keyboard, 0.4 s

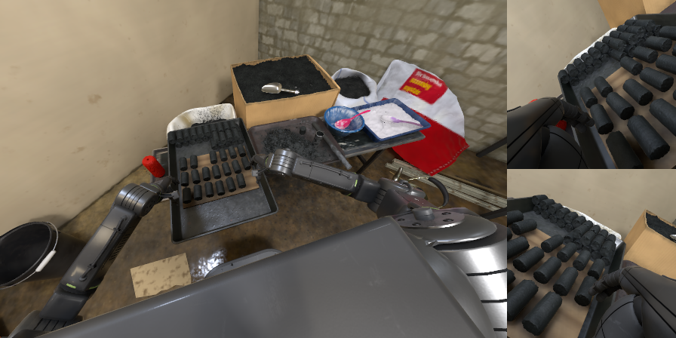R 6 568 358, -24 97 -8, -28 1 96, 73, tips 13 -3 105, 20 82 106, 5 83 105, -8 34 55, -18 32 50. L -287 573 272, 13 99 3, 28 0 -96, 73, tips 13 2 105, 20 -83 106, 5 -84 105, -8 -34 55, -18 -33 50. Base. Camera 682, 0 84 55, 100 0 0

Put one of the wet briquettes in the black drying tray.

R> a42 f40 w7 z2 thumb 0 -2 0 L> d5 f36 w15 k1 j3 z2 thumb 0 2 0 index 0 -1 0 ring 0 0 1 little 0 0 1
